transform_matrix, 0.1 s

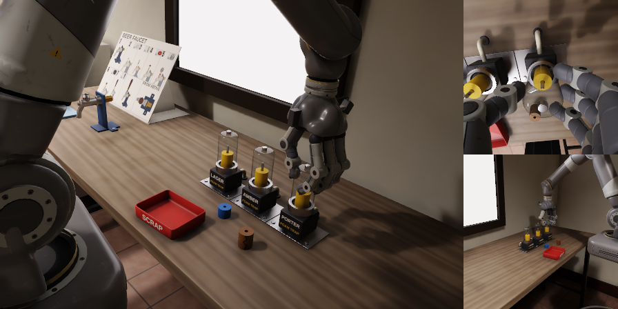R 575 -2 134, 0 0 -100, -7 -100 0, 43, tips 0 -32 176, 30 24 176, 0 35 178, -30 24 177. Camera 44 -416 485, 57 70 -43, 80 -60 6
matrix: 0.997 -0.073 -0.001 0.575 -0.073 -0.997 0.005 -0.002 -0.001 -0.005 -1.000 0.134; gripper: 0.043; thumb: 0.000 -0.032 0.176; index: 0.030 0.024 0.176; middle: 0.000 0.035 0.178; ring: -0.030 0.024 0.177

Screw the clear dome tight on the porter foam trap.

matrix: 0.869 -0.495 0.001 0.575 -0.495 -0.869 0.004 -0.003 -0.001 -0.004 -1.000 0.134; gripper: 0.029; thumb: 0.000 -0.024 0.174; index: 0.030 0.025 0.177; middle: 0.000 0.025 0.176; ring: -0.030 0.025 0.178
